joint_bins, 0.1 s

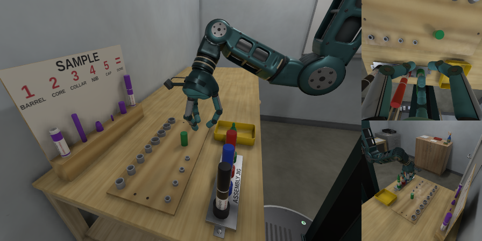R joints -3 4 114 36 -97 127, 414 82 134, -1 0 -100, -39 -92 0, 32, tips 0 -25 153, 21 12 152, -21 12 152. Torso joints 805. Base. Camera 289 520 406, 35 -79 -50, -93 -36 -6

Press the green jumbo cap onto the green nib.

134 136 108 130 135 116 56 128 128 128 128 128 128 128 128 128 128 128 128 128
